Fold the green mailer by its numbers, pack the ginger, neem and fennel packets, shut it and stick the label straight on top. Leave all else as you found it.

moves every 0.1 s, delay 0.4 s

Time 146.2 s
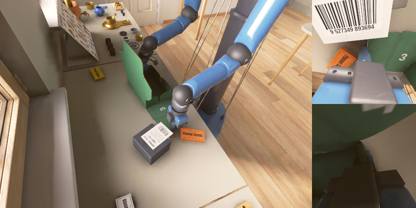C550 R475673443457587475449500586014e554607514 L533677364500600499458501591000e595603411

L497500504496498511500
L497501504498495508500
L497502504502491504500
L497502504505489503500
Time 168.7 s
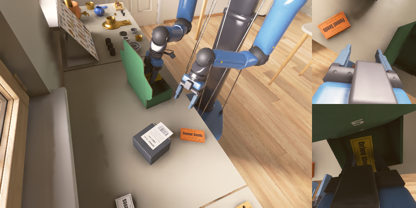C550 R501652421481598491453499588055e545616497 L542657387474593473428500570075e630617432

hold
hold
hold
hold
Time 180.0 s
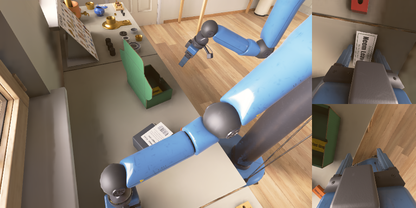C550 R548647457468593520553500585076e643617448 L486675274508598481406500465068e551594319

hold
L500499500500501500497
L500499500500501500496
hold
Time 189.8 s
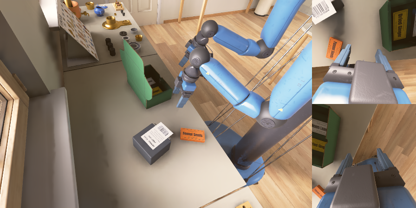C550 R548647457468593520553500585076e643617448 L536650383479598498489500599076e610617341

L531514464500506500500
L527519468499504500500
L516513481
L505505494
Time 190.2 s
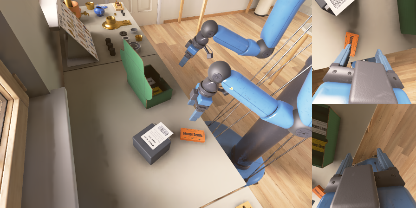C550 R548647457468593520553500585076e643617448 L550650366479598501505500600076e632612332

hold
L499500500500500500500
hold
hold
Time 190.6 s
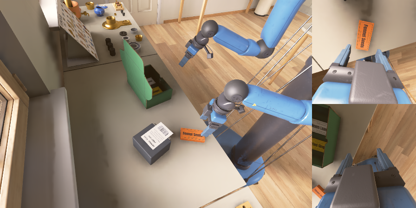C550 R548647457468593520553500585076e643617448 L561657353479598503512500599076e651604335

hold
hold
L489515501500499500492
L479530501
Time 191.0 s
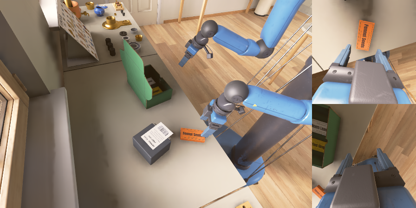C550 R548647457468593520553500585076e643617448 L561657353479598503512500599076e651604335

L480533501500499500500
L486528501
L492524501
L497520501
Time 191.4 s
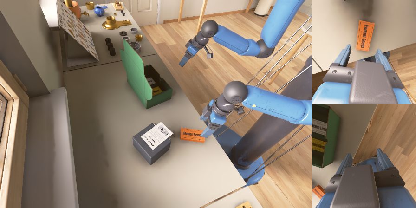C550 R548647457468593520553500585076e643617448 L559659353479598503511500599076e649605335

L499512500
hold
L500500500
hold
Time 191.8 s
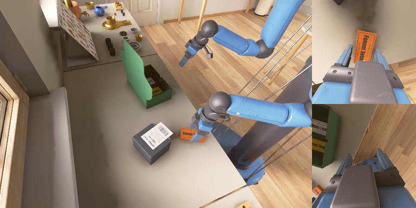C550 R548647457468593520553500585076e643617448 L552673354479598502510500599068e643608337

L500499500500500500497
L500499500500500500496
hold
hold
L500500500500500500497
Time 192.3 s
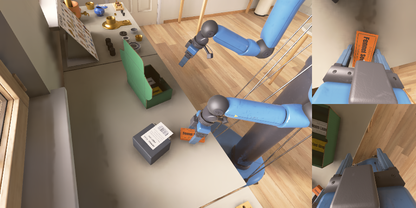C550 R548647457468593520553500585076e643617448 L552676354479598502510500599068e642609338

hold
L501500500500500500497
hold
L500500500500500500497
hold
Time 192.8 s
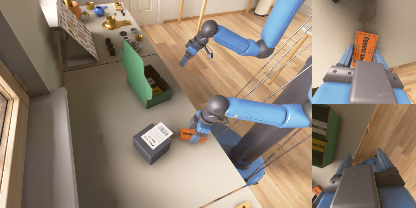C550 R548647457468593520553500585076e643617448 L552676354479598502510500599061e642609338

L500500500500500500497
hold
hold
hold
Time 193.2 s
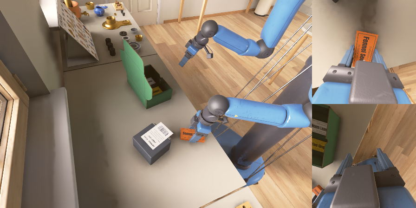C550 R548647457468593520553500585076e643617448 L552676354479598502510500599056e642609338

L499482501
L498464502
L495456506
L491456512500499500500
L485462521500497500500
L479470528500495500500
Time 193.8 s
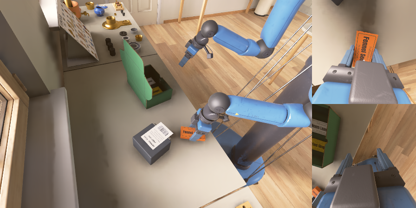C550 R548647457468593520553500585076e643617448 L552670354479598502510500599055e642609337

L473482534500492499500
L470492539500489499500
L470498540500488500500
L470499540500488500500
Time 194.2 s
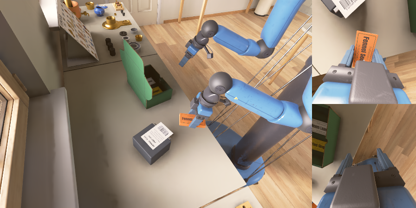C550 R548647457468593520553500585076e643617448 L547653361479598502507500600055e636611335

L470499539501488500500
L470499539501488500500
L471499539500489500500
L470499540500489501500
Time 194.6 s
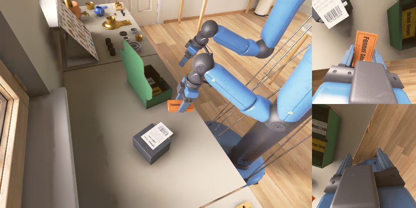C550 R548647457468593520553500585076e643617448 L534650378480598498491501600055e614616340

L470499540501488501500
L471500540501488500500
L471500540500489500500
L470501539500489500500
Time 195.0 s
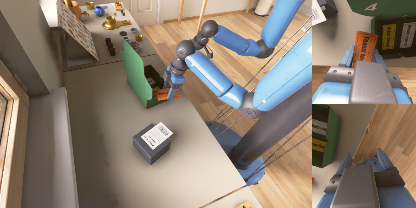C550 R548647457468593520553500585076e643617448 L521649396480598494473501596055e595616352

L470504539501492500500
L473506536501495501500
L484504522
hold
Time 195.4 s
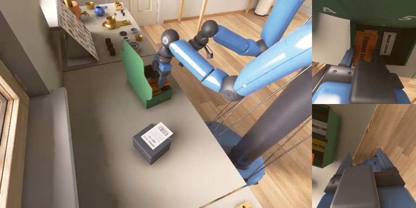C550 R548647457468593520553500585076e643617448 L508650414482598490456501590055e580610367

L500500499501500500500
hold
hold
hold
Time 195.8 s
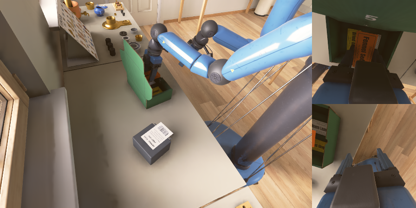C550 R548648457468593520553500585076e643617448 L499652426482598489449500586055e568602379

hold
L500516500
L501532500
L501537499
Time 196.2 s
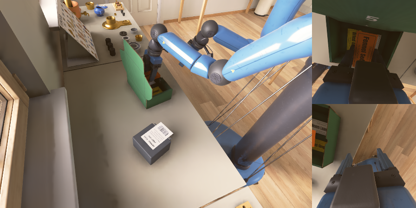C550 R548647457468593520553500585076e643617448 L499652426482598490449500586055e568602378

L500533500
L500524500
L500515500
L500507500
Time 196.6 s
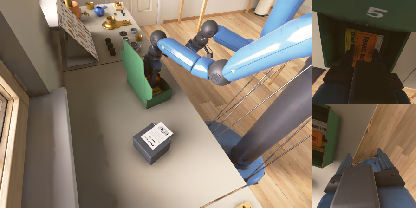C550 R548647457468593520553500585076e643617448 L499661426482598490449500586055e568602378

hold
hold
L500499500500500500521
hold
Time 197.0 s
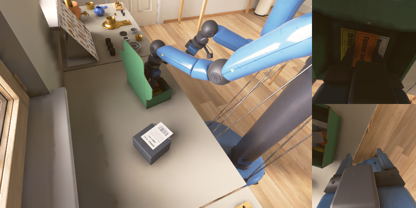C550 R548647457468593520553500585076e643617448 L499671426482598490449500586055e568601379

hold
hold
hold
hold
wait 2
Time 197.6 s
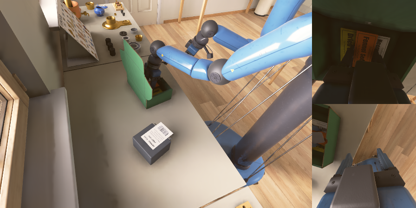C550 R548647457468593520553500585076e643617448 L499671426482598490449500586056e568601379

L500479500
L501458500500501500500
L507453495500505501500
L515458488499511503500
L526469478499520505500
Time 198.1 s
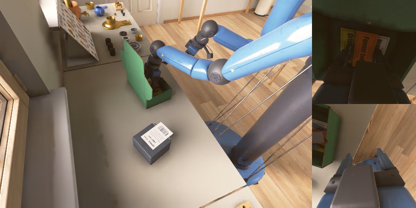C550 R548647457468593520553500585076e643617448 L499671426482598490449500586076e568601379

L535480471499528506500
L539485467498532506500
L540486467498533506500
L540487468498532507500
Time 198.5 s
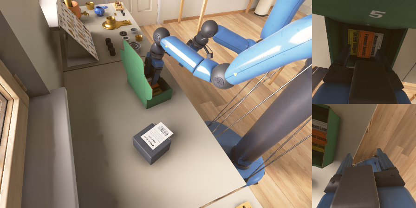C550 R548648457468593520553500585076e643617448 L501652424479597491457499590076e572605375

L538487470499530507500
L524492481499519504500
L508498493
hold
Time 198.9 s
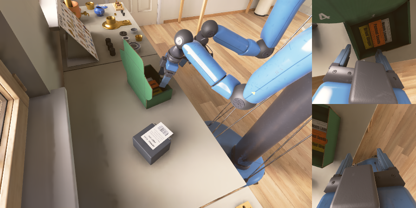C550 R548647457468593520553500585076e643617448 L517644410468595503501498600076e591615358

R499500501
hold
hold
hold
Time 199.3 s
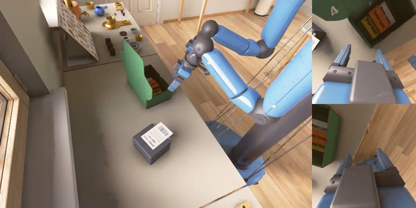C550 R549647456468593520553500585076e643617448 L528640402463592512529500596076e604617346

L501500499
hold
hold
hold
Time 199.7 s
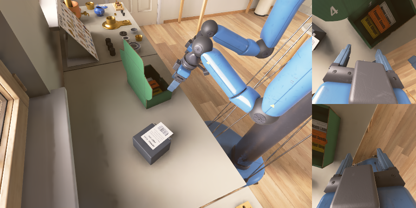C550 R548647457468593520553500585076e643617448 L528641402464593511529500596076e604617346

R500498500 L501497500
R500491500e500491500 L501491500e500491500
R500484500e501483500 L500484500e500483500
R500482500e501481500 L500482500e500481500
